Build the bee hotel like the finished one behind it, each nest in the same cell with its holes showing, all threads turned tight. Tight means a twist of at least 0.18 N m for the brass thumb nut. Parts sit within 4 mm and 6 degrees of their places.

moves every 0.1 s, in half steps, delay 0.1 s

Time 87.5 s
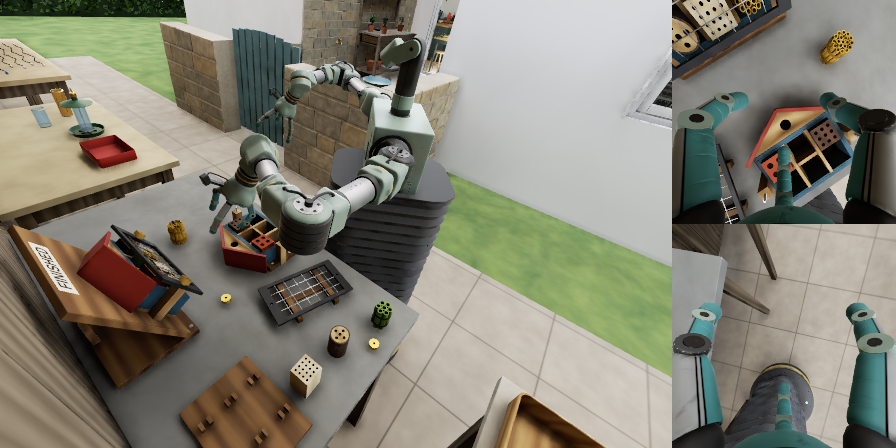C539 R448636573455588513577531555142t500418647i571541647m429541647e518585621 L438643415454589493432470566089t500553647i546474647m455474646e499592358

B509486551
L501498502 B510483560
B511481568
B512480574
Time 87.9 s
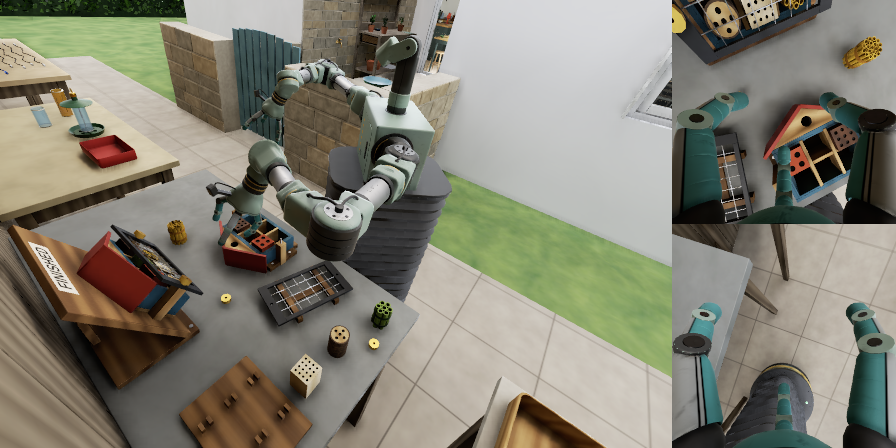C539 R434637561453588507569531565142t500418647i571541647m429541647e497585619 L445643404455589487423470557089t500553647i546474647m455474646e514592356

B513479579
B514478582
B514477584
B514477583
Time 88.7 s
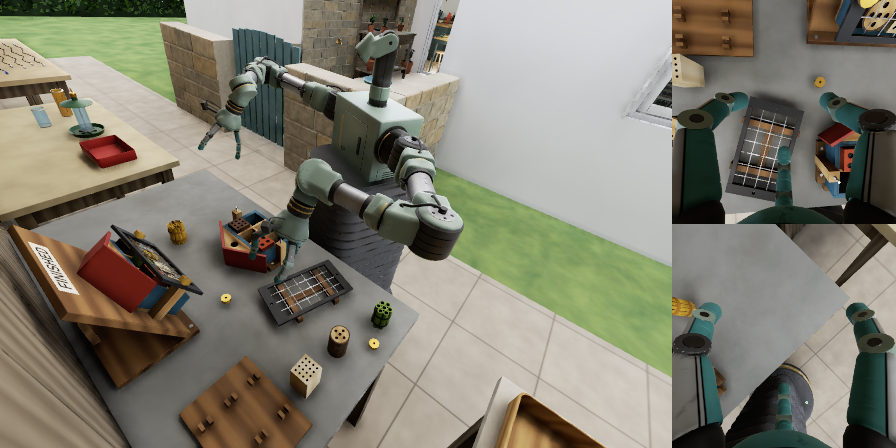C539 R402637514455588486534531589142t500418647i571541647m429541647e434585592 L480643377466589469406470518089t500553647i546474647m455474646e563592363

B508486551
B506488541
B504492530
B503495517
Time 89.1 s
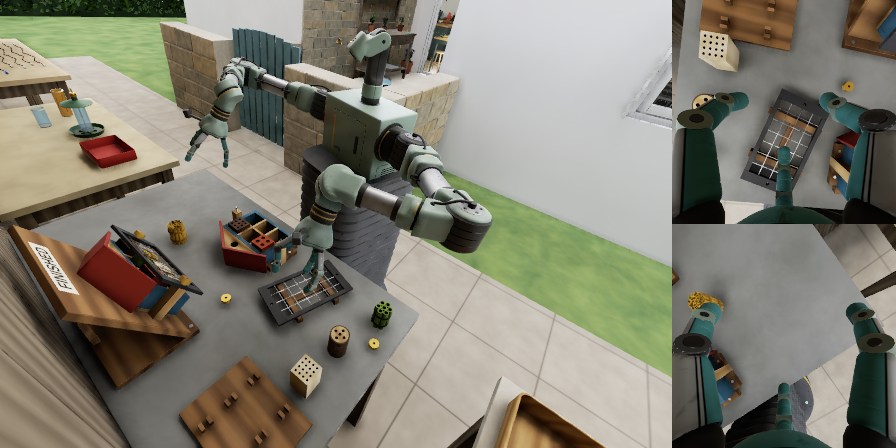C539 R397637494458588479520531593142t500418647i571541647m429541647e416585577 L495643371471589464405470503089t500553647i546474647m455474646e579592370

hold
hold
hold
hold
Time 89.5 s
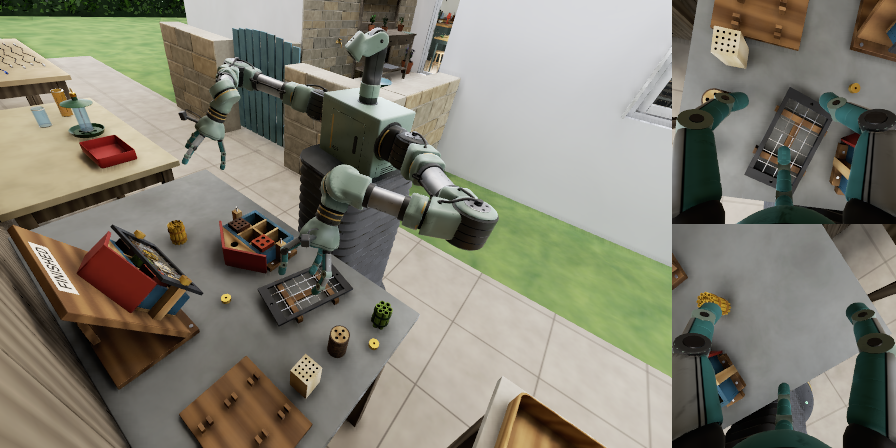C539 R396637491459588478517531593142t500418647i571541647m429541647e413585574 L498643370472589463405470500089t500553647i546474647m455474646e582592371

hold
L522504491496510493500t500498500i498501500m502501501
L548512479491520486500t500497499i497502499m504502500
L580522462485532478500t500491499i490506498m511506499
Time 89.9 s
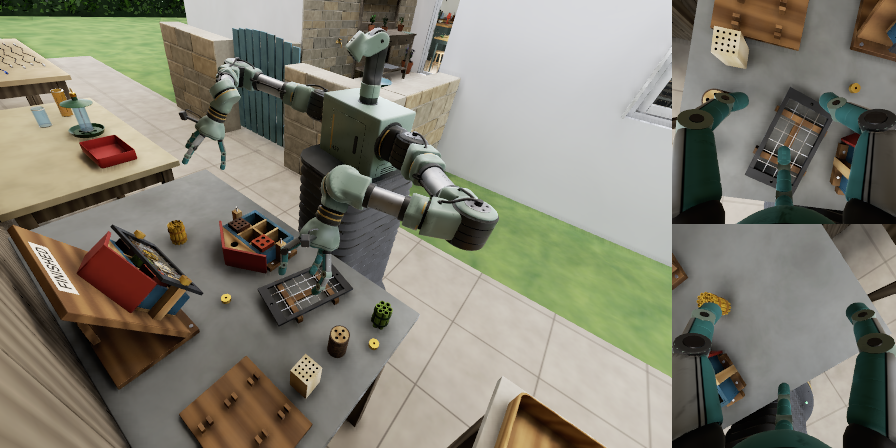C539 R396637491459588478517531593142t500418647i571541647m429541647e413585574 L498643370472589463404471501089t500553647i546474647m455474646e582592371

L599528454483540472500t500497500i497502500m504502500
L606530450482544468500t500501500i501499500m498499500
L602530451483542467500
L587524458485536471500t500502500
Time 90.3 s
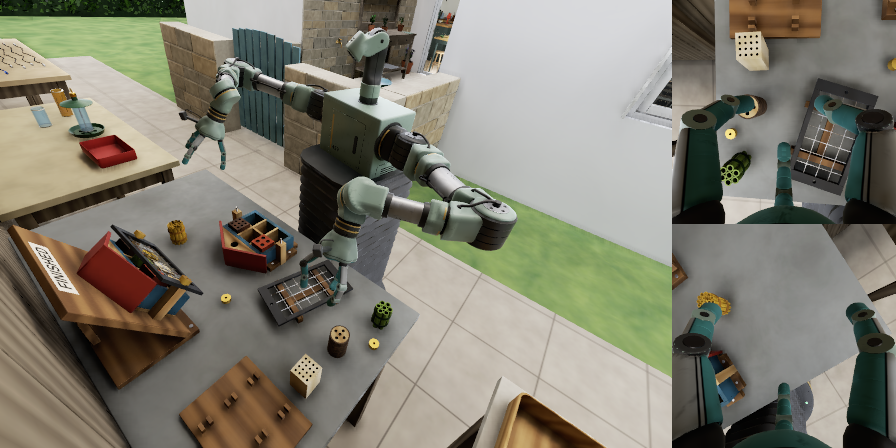C539 R396637491459588478517531593142t500418647i571541647m429541647e413585574 L512647363477589460404485523077t500548646i541477646m461477646e595594374

L569520468488528476500
L545510482493518485500
hold
hold
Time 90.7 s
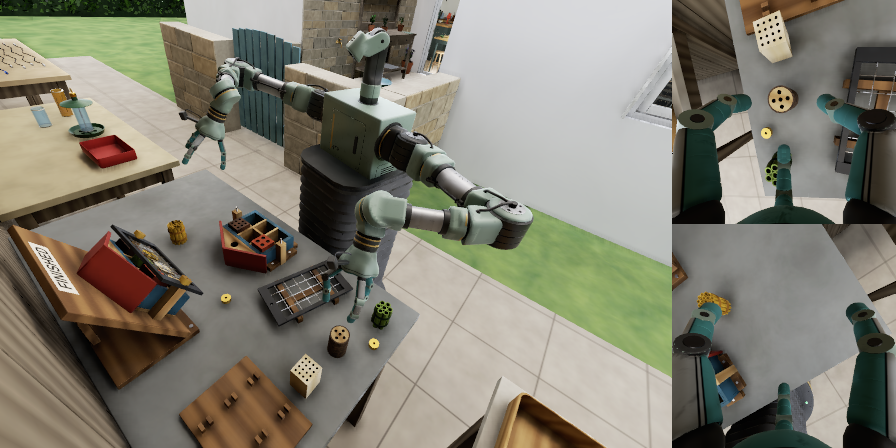C539 R396637491459588478517531593142t500418647i571541647m429541647e413585574 L525651357483589458408501540083t500550646i543475646m457475646e605595378

L503498501
hold
hold
L496512487515500493500t500495500i496503500m504503500
L490526474531500486500
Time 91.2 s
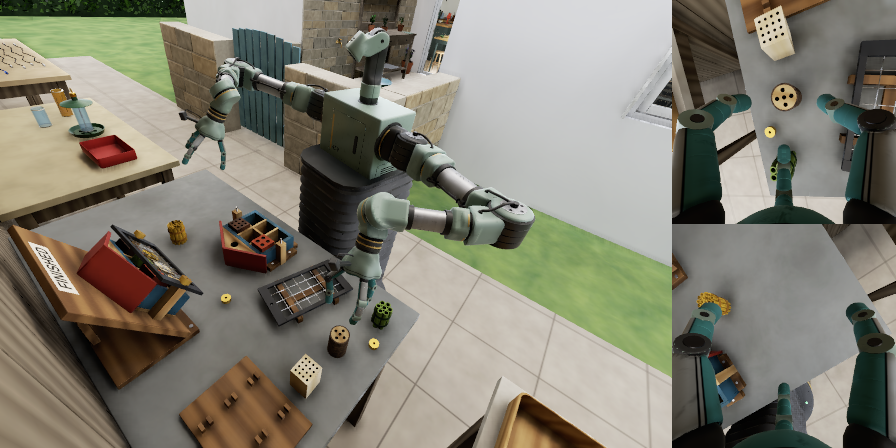C539 R396637491459588478517531593142t500418647i571541647m429541647e413585574 L526652357483589458409502541082t500550646i542475646m457475646e606595378

L484540461546500481500t500495500i496503500m504502500
L481546460554500479500t500495500i496502500m504502500
L482550464552500479500t500495500i496502500m504502500
L487552471546502481500t500495500i496502500m504502500
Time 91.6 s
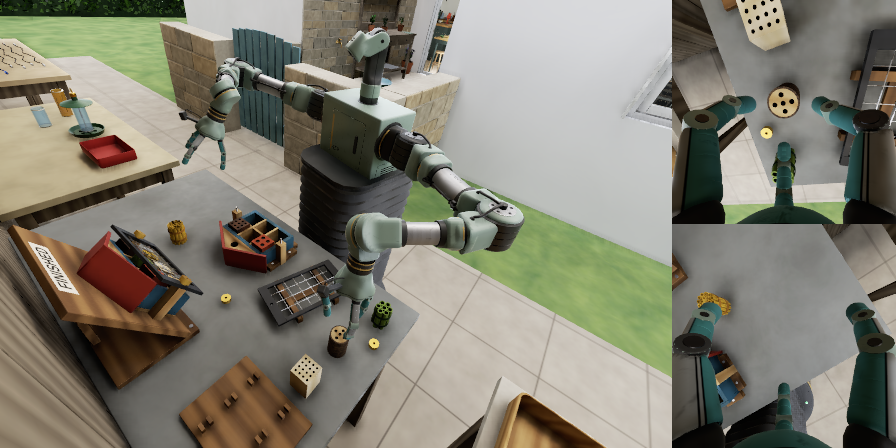C539 R396637491459588478517531593142t500418647i571541647m429541647e413585574 L524659351493598482409501542070t500543646i538479646m462478646e599595375

L492552482532502488500t500495500i496502500m504502500
L498546492517500493500t500496500i496502500m504502500
L500532500t500496500i496502500m504502500
Lt500496500i496502500m504502500
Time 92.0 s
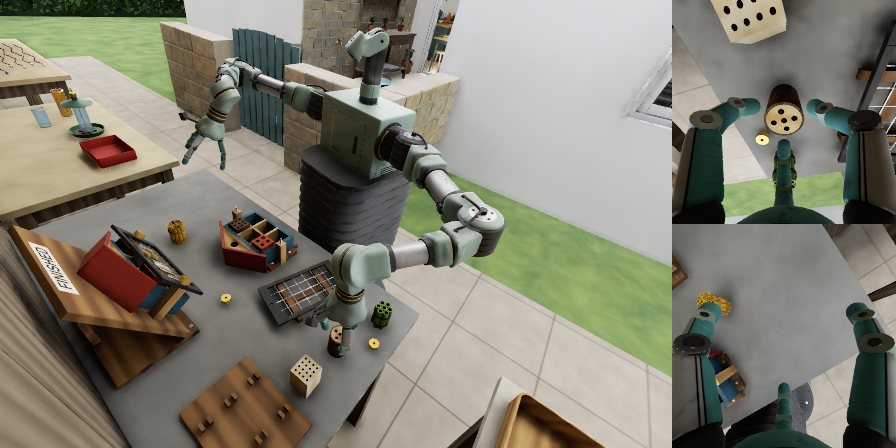C539 R396637491459588478517531593142t500418647i571541647m429541647e413585574 L522667348500600500409500542060t500537646i533481646m467481646e589597372

Lt500496500i496502500m504502500
Lt500496500i496502500m504502500
Lt500496500i496502500m504502500
Lt500496500i496502500m504502500
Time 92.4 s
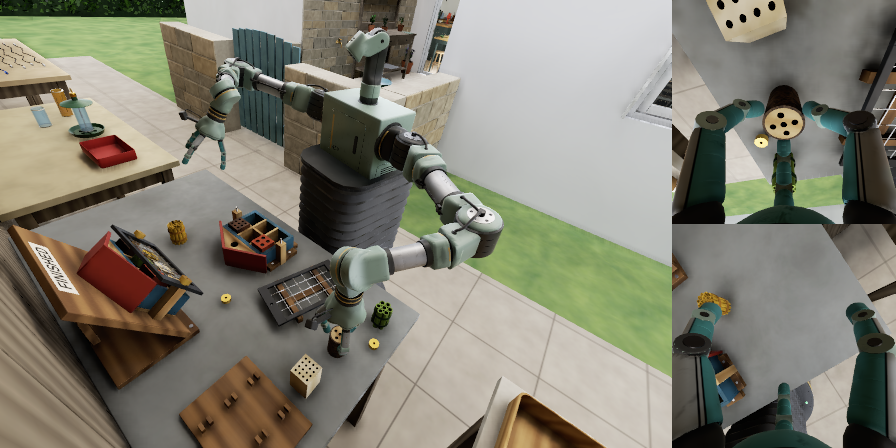C539 R396637491459588478517531593142t500418647i571541647m429541647e413585574 L522669348500600500409500542049t500532646i529483646m471483646e588598372

Lt500496500i496502500m504502500
Lt500498499i497502499m503502499
Lt500492497i490506496m510506496
Lt500487495i483510493m517510493
L503496501t500485495i481511492m519511492
L503492501
L503474501
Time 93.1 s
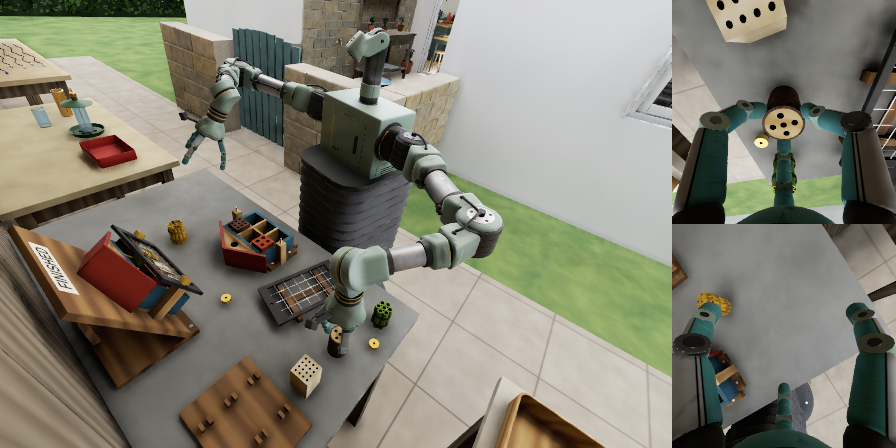C539 R396637491459588478517531593142t500418647i571541647m429541647e413585574 L522669348500600500409500542043t500529646i526485646m474485646e588598372

L501448502
L501410502
L501374502
L493356517e495436504
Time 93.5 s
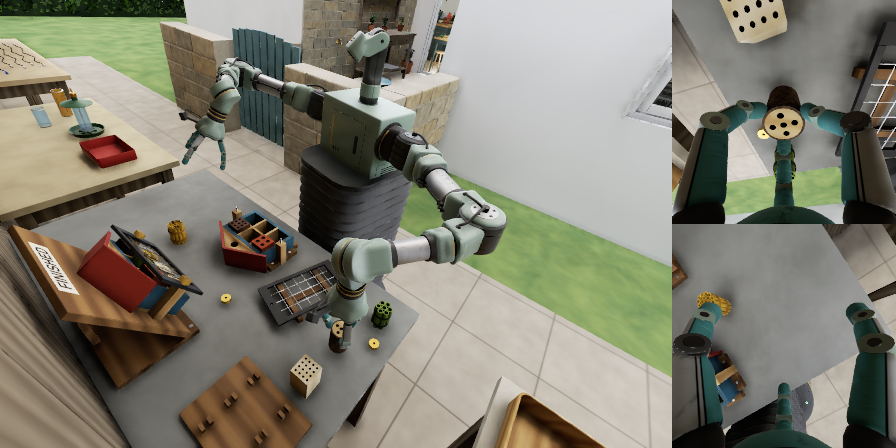C539 R396637491459588478517531593142t500418647i571541647m429541647e413585574 L522660348500600499409500542043t500529646i526485646m474485646e589595373

L477358545
L456384581
L437422612
L427458632
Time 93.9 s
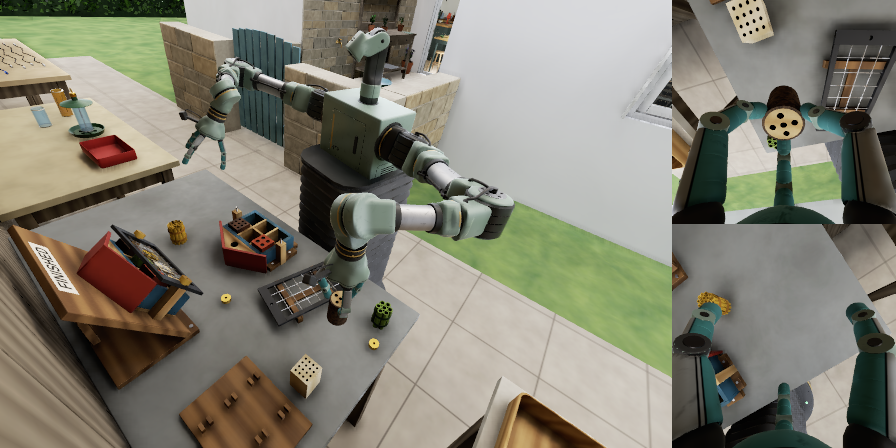C539 R396637491459588478517531593142t500418647i571541647m429541647e413585574 L518639356500600499409500542043t500529646i526485646m474485646e587586373

L421482642
L421494647
L421498649
L419498649
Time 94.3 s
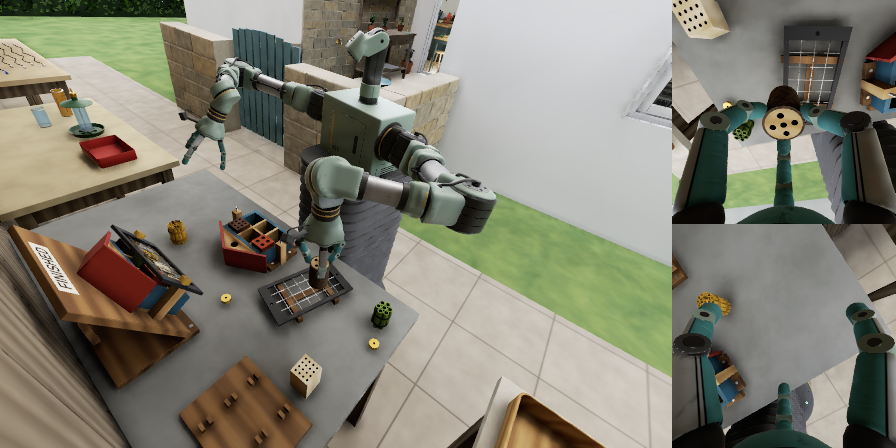C539 R396637491459588478517531593142t500418647i571541647m429541647e413585574 L505636378500600499409501542043t500529646i526485646m474485646e577582372

L419496647
L419496647
L421498647
L421498647
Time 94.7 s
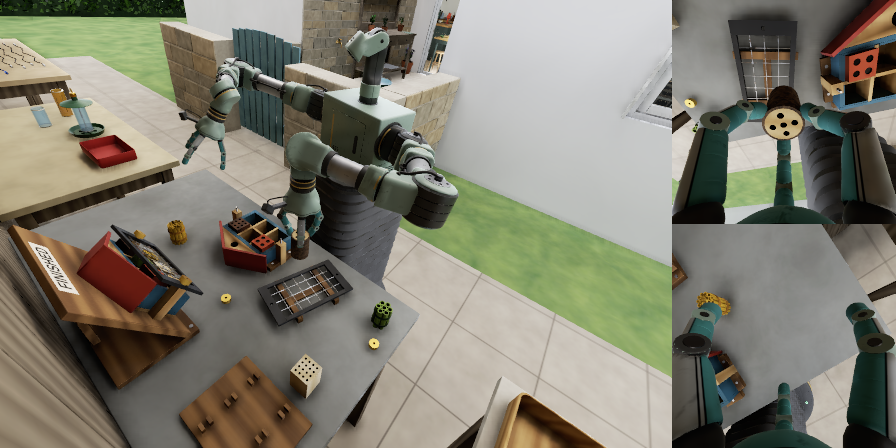C539 R396637491459588478517531593142t500418647i571541647m429541647e413585574 L491636402500600499409501542043t500529646i526485646m474485646e557582372

L421498647
L425512639
L434534624
L450556593
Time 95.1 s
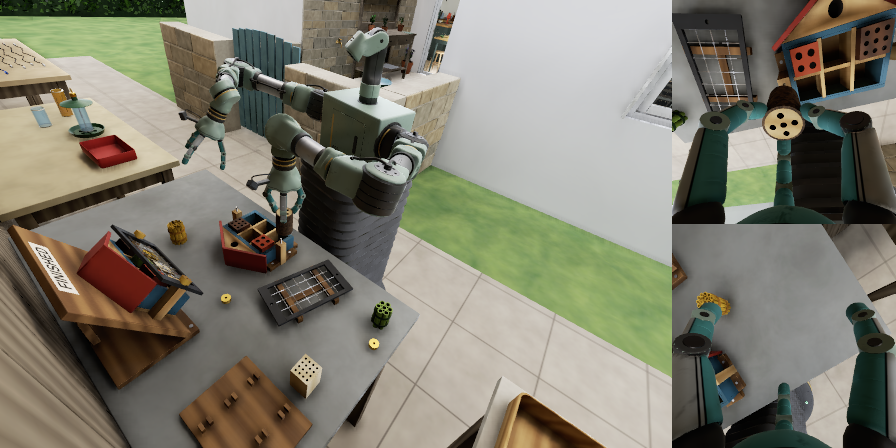C539 R396637491459588478517531593142t500418647i571541647m429541647e413585574 L477637425501600499409501542043t500529646i526485646m474485646e533582379

L471564555
L489556525
L500538506
L504520501
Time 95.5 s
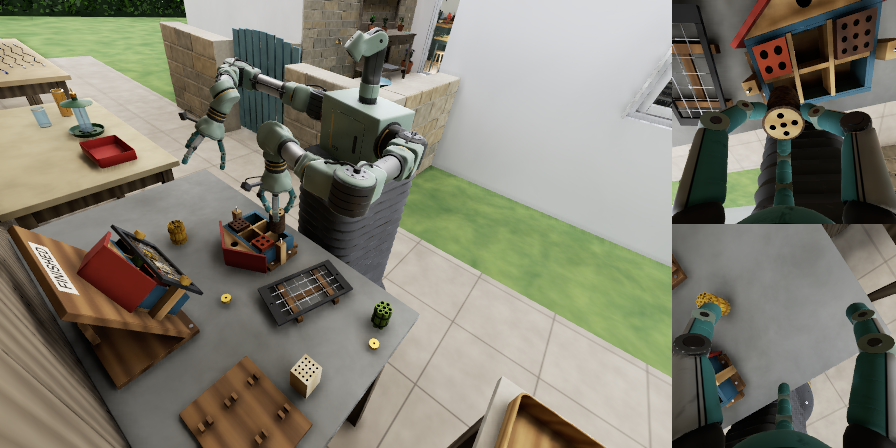C539 R396637491459588478517531593142t500418647i571541647m429541647e413585574 L472647434501600499409501542043t500529646i526485646m474485646e521588384

L504506501
hold
hold
hold
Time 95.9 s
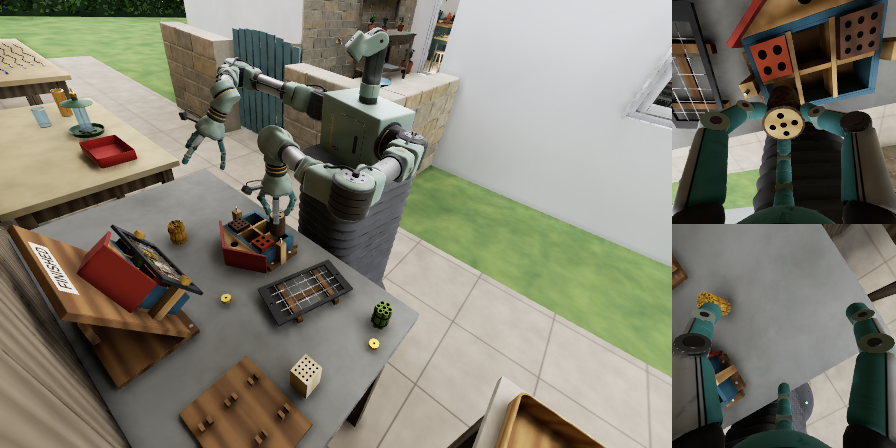C539 R396637491459588478517532593142t500418647i571541647m429541647e413585574 L472648435500600499409501542043t500529646i526485646m474485646e520590384

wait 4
L504498499
hold
hold
L504506499
L504516499503500501500
L504522499
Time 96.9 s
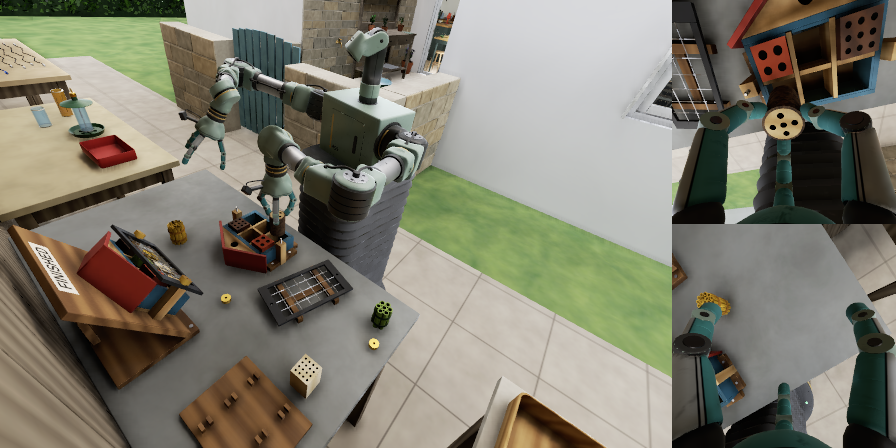C539 R396637491459588478517531593142t500418647i571541647m429541647e413585574 L472649434500600499409500542043t500529646i526485646m474485646e521590384

L502524499
L502526499
L503530501
L503538501
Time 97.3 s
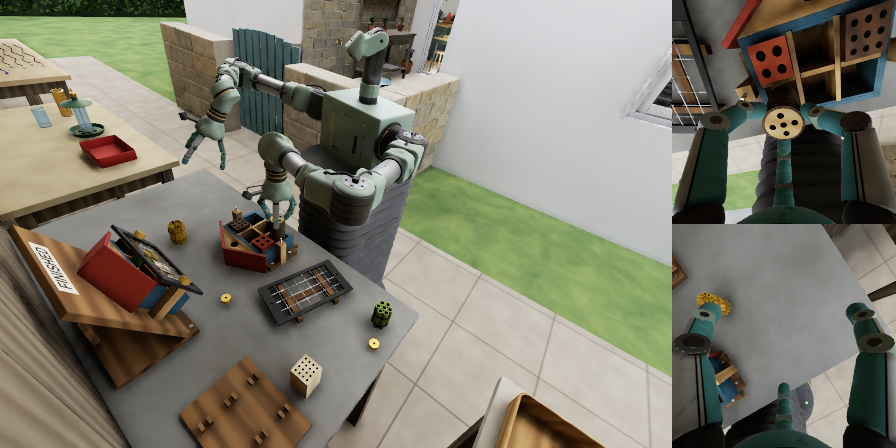C539 R396637491459588478517531593142t500418647i571541647m429541647e413585574 L472653434500600500409500542043t500529646i526485646m474485646e521593384

L504544501
L504548499
L504546499
L502542499
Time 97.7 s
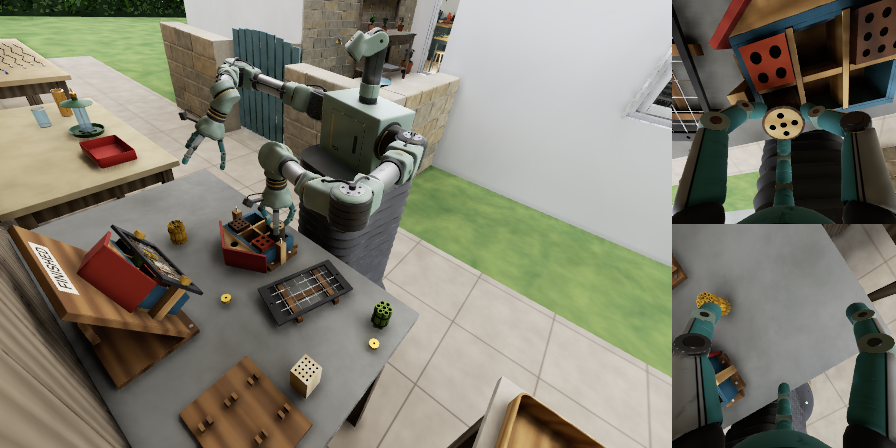C539 R396637491459588478517532593142t500418647i571541647m429541647e413585574 L472660434500600500409500542043t500529646i526485646m474485646e521598384

L503532501
L503520501
hold
hold
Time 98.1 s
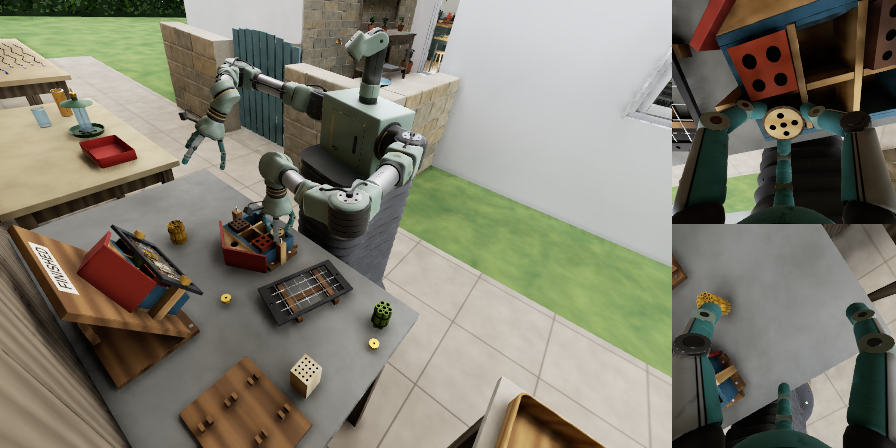C539 R396637491459588478517531593142t500418647i571541647m429541647e413585574 L472666434500600500409500542043t500529646i526485646m474485646e521602384

hold
L504498499500500500500t500489497i486507495m514507495
Lt500496499i495502499m505502499
L504496499t500501500i501499500m499500500
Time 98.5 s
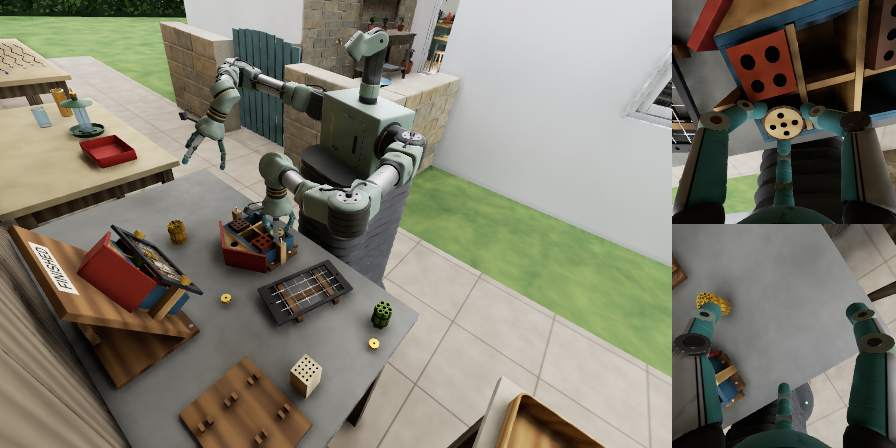C539 R396637491459588478517532593142t500418647i571541647m429541647e413585574 L472666434500600500409500542044t500529646i526485646m474485646e521602384

L504490499t500502500i502499500m498499500
L504466499t500503500i503498500m498498500
L506442494499500503500t500503500i503497500m497498500
L518426463492504513500t500512500i510494500m490494500
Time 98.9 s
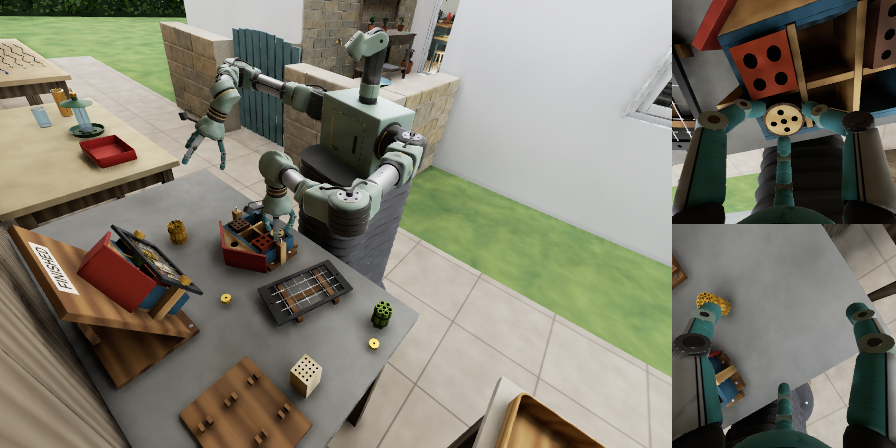C539 R396637491459588478517531593142t500418647i571541647m429541647e413585574 L472664434500600500409500542050t500533647i529484646m471483647e521601384

L533428425481506527500t500518500i515491500m485491500
L547446389473508542500
L557468369468508550500i508495500
L560486359467508548500t500503500
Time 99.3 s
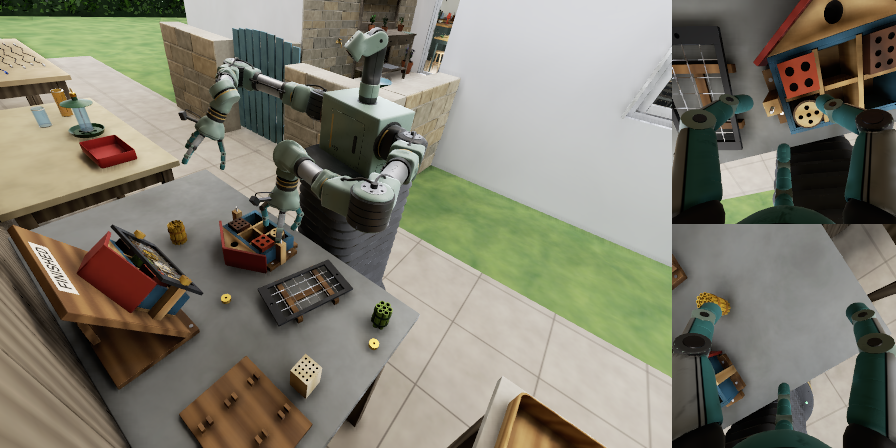C539 R396637491459588478517532593142t500418647i571541647m429541647e413585574 L476654422484598490411491545082t500550647i542476647m458475647e531593378

L560492357466508538500
L557494356469506522500m499500500
L555494355474506504500
L554496353477504495500
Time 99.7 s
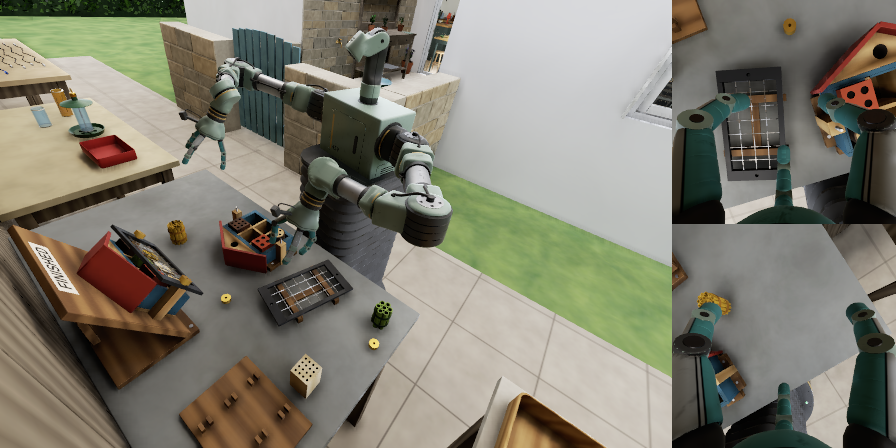C539 R396637491459588478517532593142t500418647i571541647m429541647e413585574 L485652398465590474416482552086t500551647i544474647m456474647e558592371

L553496351481504487500
L554496353483502485500
L554494353486502481500
L554494353488502481500
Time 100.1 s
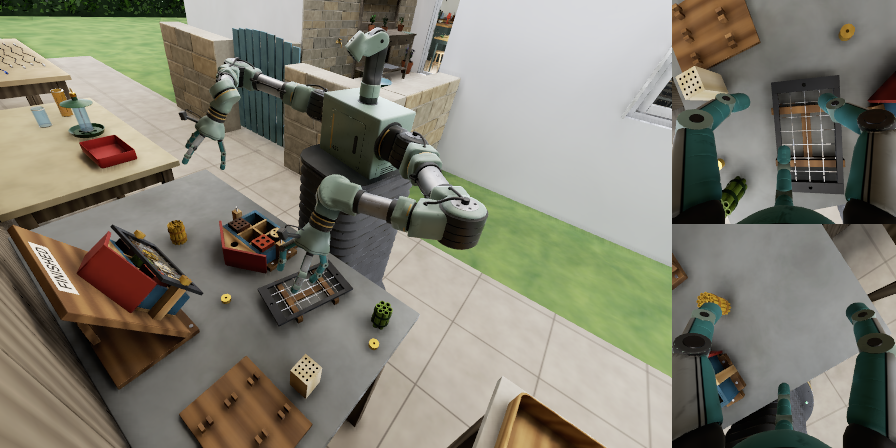C539 R396637491459588478517531593142t500418647i571541647m429541647e413585574 L495652371471589464417495555086t500551647i544474647m456475647e579591371

L552494353488504481500
L552494360489504485500
L547494370486504490500
L543494390488504495500
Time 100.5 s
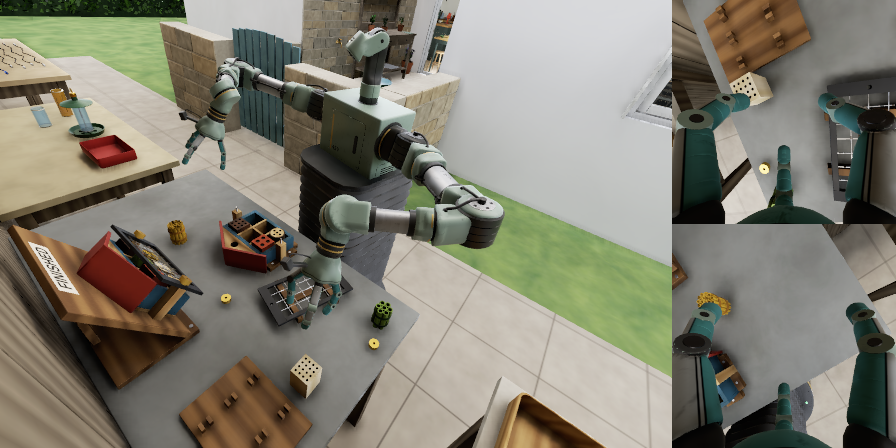C539 R396637491459588478517531593142t500418647i571541647m429541647e413585574 L503652350478589460418505557086t500551647i544474647m456475647e585591372

L534496416489504499500
L522496449492502501500
L511496475
hold
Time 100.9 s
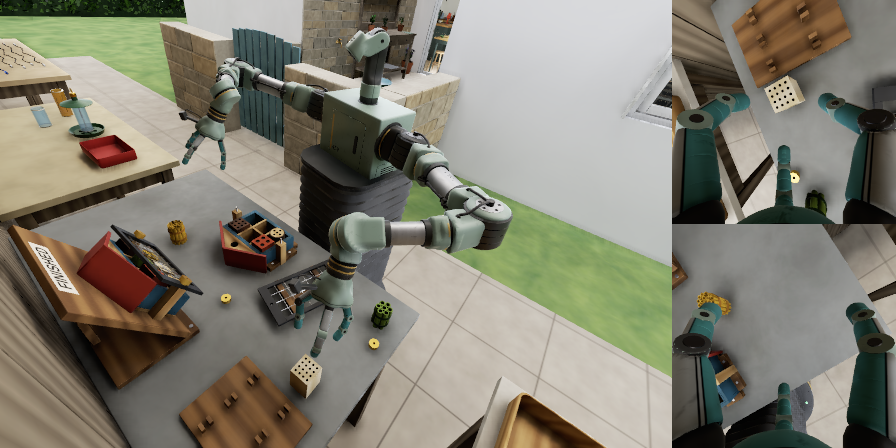C539 R396637491459588478517531593142t500418647i571541647m429541647e413585574 L508651336479587456419509558086t500551647i544474647m456475647e590592373

hold
hold
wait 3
L497498505
hold
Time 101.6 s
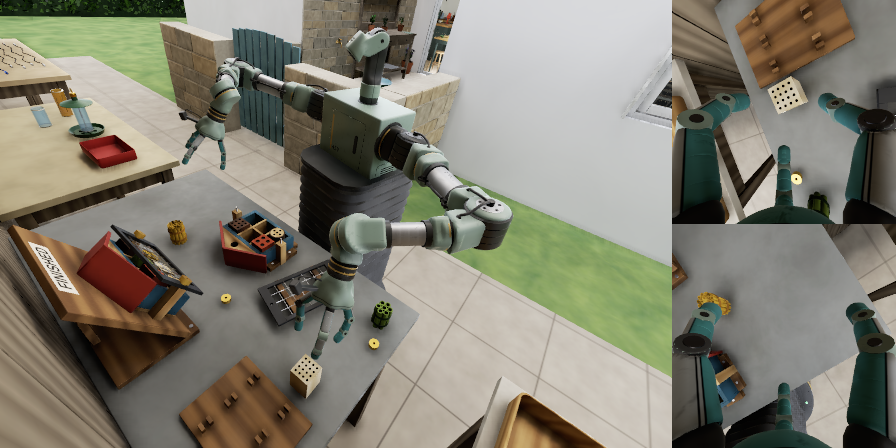C539 R396637491459588478517531593142t500418647i571541647m429541647e413585574 L508651335479587455419510557086t500551647i544474647m456475647e590592373

hold
hold
hold
L496512487517500493500t500496500i496502500m504502500
L487526473534502483500t500495500i496503500
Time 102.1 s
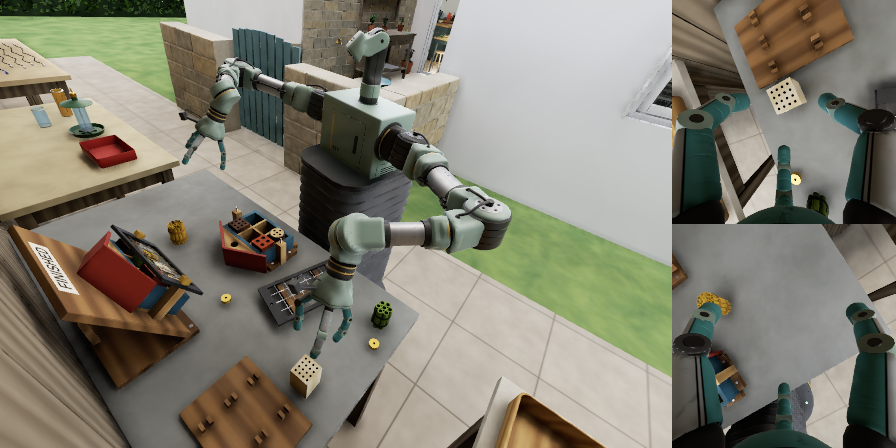C539 R396637491459588478517531593142t500418647i571541647m429541647e413585574 L508651336479587455419510557086t500551647i544474647m456475647e590592373

L481540460549502476500t500495500i496503500m504502500
L476544457554502472500t500495500i496503500m504503500
L478546463553500475500t500495500i496502500m504503500
L482544468549500476500t500495500i496502500m504503500
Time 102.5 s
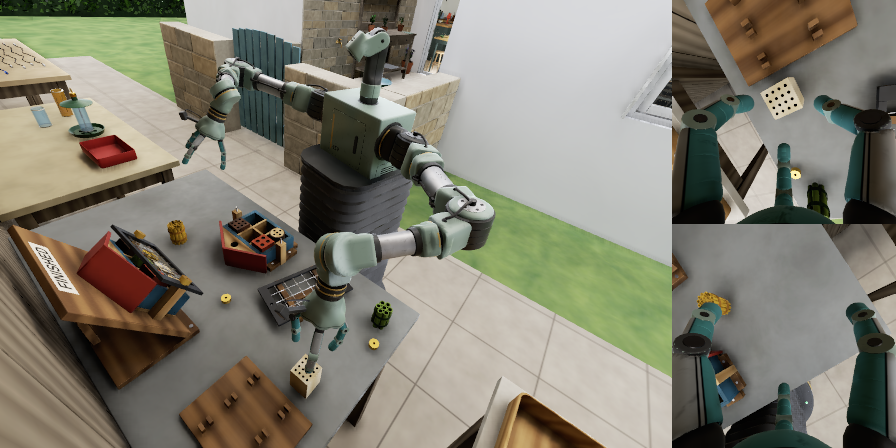C539 R396637491459588478517531593142t500418647i571541647m429541647e413585574 L506657331489596476420505560076t500546647i540477647m460477647e578592371

L487544479536500482500t500495500i496502500m504502500
L494546489t500495500i496502500m505502500
L499538498t500495500i496502500m505502500
Lt500495500i496502500m504502500
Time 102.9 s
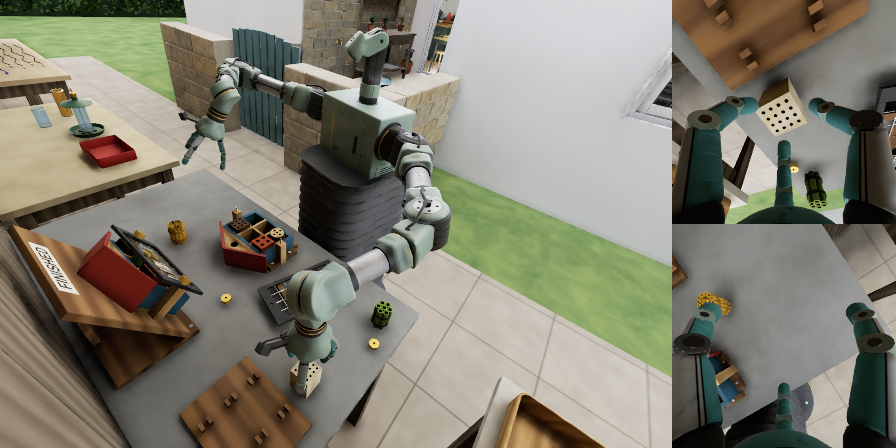C539 R396637491459588478517531593142t500418647i571541647m429541647e413585574 L503666327500600500420500561064t500539647i535480647m465480647e559595371

Lt500494500i496503500m504503500
Lt500494500i496503500m504503500
Lt500494500i499500500m501500500
Lt500494500i500499500m500499500
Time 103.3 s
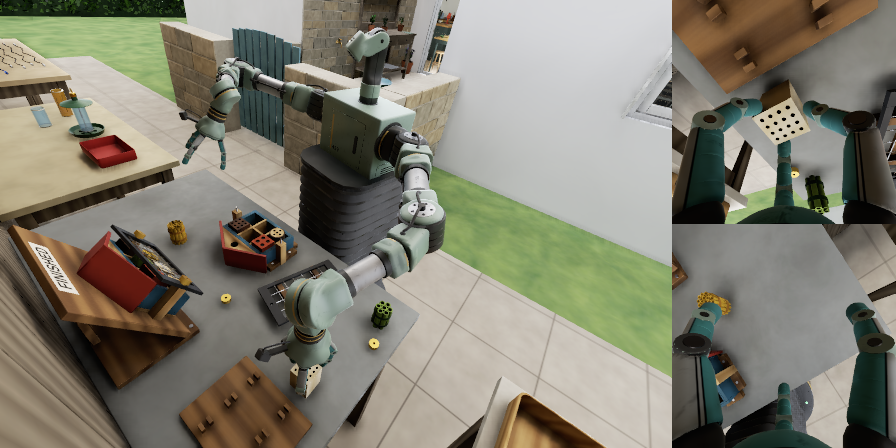C539 R396637491459588478517531593142t500418647i571541647m429541647e413585574 L503669327500600500420500561054t500532647i532482647m469483647e558597371

Lt500499500i498500500m502500500
L503498501t500494498i489506497m511506497
Lt500489495i481511493m519511493
Lt500484493i477513491m523513491
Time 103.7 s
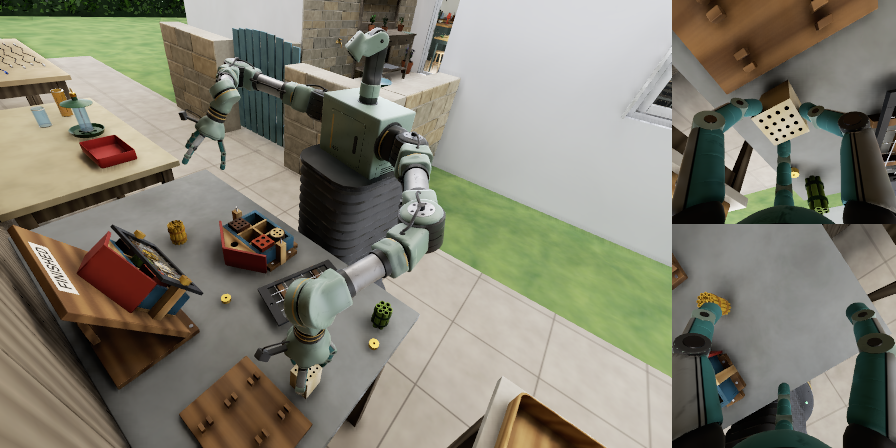C539 R396637491459588478517531593142t500418647i571541647m429541647e413585574 L503669327500600500420500561049t500528647i531483647m470483647e558597371

Li478511492m522511492
Lt500487495
Li478509492m522509492
L503492501
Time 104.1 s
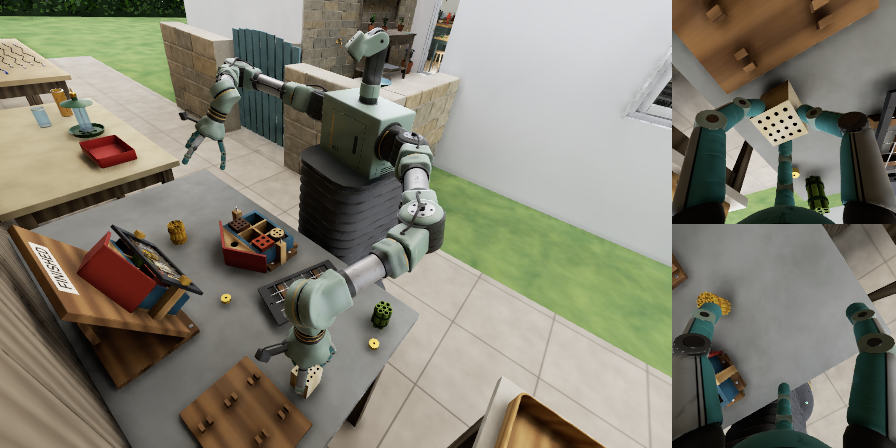C539 R396637491459588478517531593142t500418647i571541647m429541647e413585574 L503669327500600500420500561045t500525645i530485646m470485646e558597371

L503474501
L503448501
L499412504
L499380509
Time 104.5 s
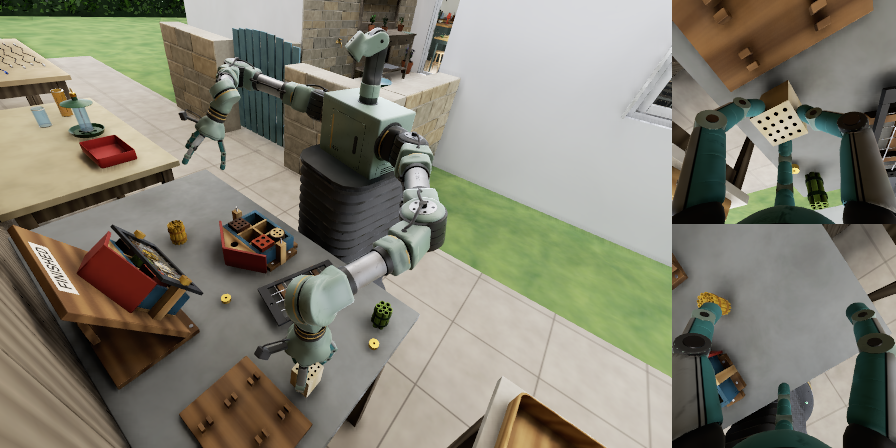C539 R396637491459588478517531593142t500418647i571541647m429541647e413585574 L503663327500600500420500561045t500525645i530485646m470485646e558593371

L487368533i477508492m523508492
L472378565500502500500
L457412602
L443446625
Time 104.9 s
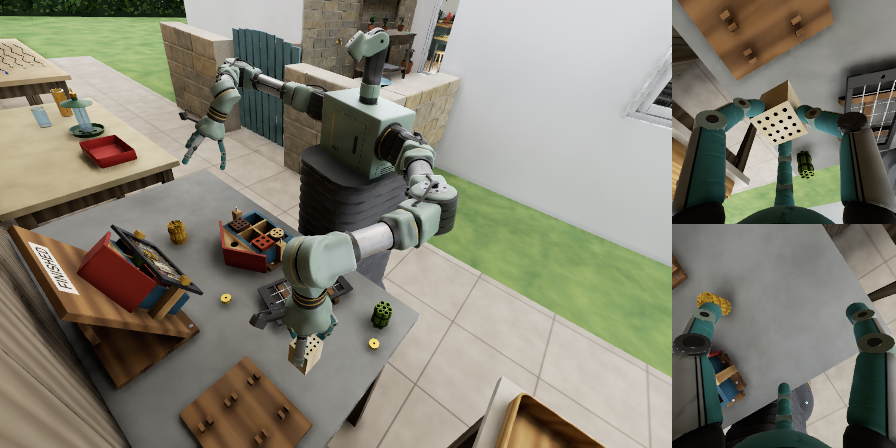C539 R396637491459588478517531593142t500418647i571541647m429541647e413585574 L501645332500600500421500561045t500524645i530484646m470484646e560585372

L437474639
L435488644
L435496646503502501500
L435496646t500490496i476508491m524508491
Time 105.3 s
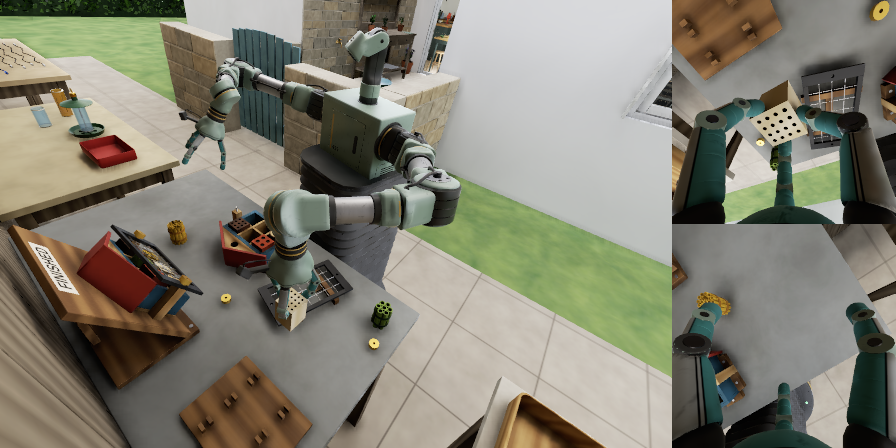C539 R396637491459588478517531593142t500418647i571541647m429541647e413585574 L490641354500600499421501561045t500524645i530484646m470484646e559580372

L435498646
L435496644
L435496644
L435496644500502500500
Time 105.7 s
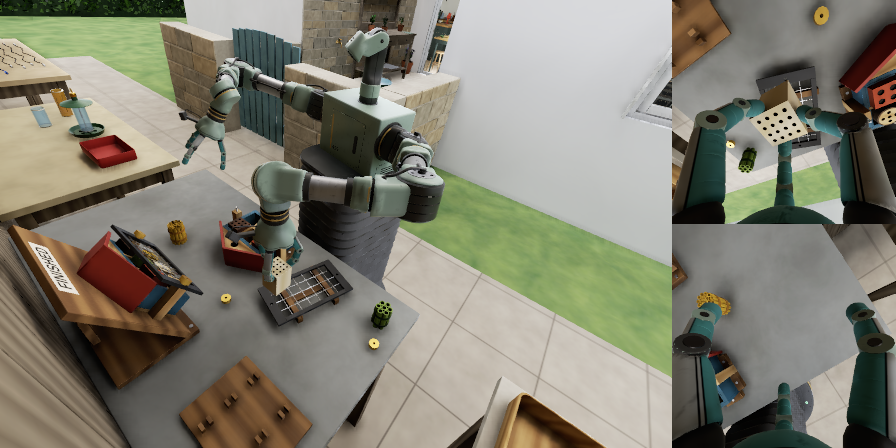C539 R396637491459588478517531593142t500418647i571541647m429541647e413585574 L479641377500600500422500562045t500524645i530484646m470484646e551580374

L437498646
L440498649
L445498650
L452496652t500491497m525507491
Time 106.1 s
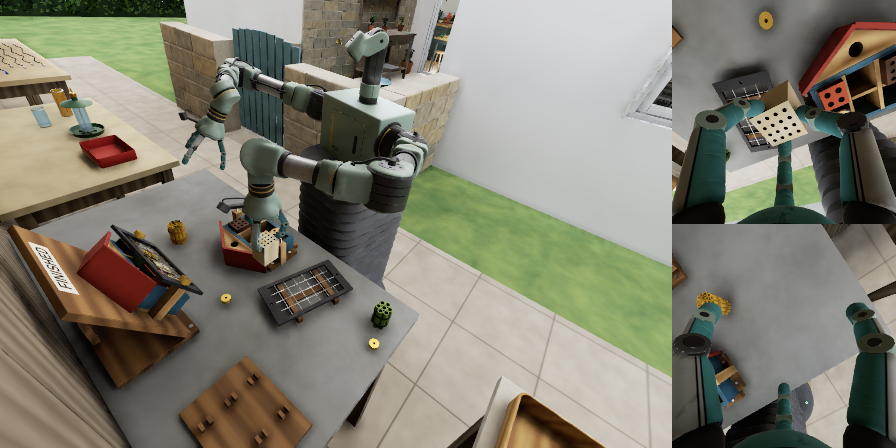C539 R396637491459588478517531593142t500418647i571541647m429541647e413585574 L467641401500600500422500563045t500524645i530484646m470484646e537579378

L462496653
L474498655501502502500
L485502652i476507491m524507491
L495512644
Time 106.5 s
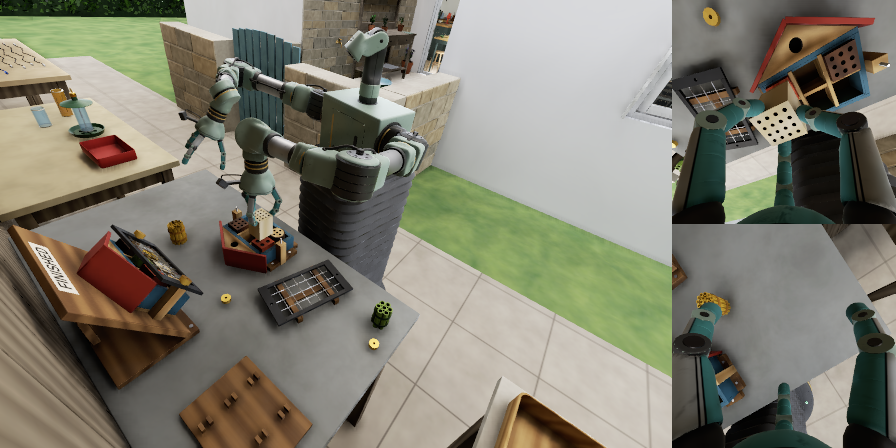C539 R396637491459588478517531593142t500418647i571541647m429541647e413585574 L460641426500600499422500563045t500524645i530484646m471484646e521579386

L502524613
L505538574
L505538536
L504530513
